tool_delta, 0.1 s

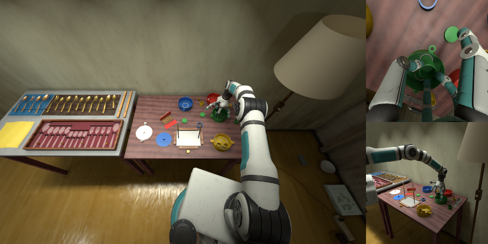R 286 877 672, -15 99 -4, 35 9 93, 35, tips 0 -25 147, 93 -30 143, 16 21 147, -14 20 147, -94 -31 143. Base. Camera 968, 0 84 54, 100 0 0

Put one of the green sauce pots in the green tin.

R498500509500500500485t500507497i500500500m497495498r504494497l500500500 B500500500
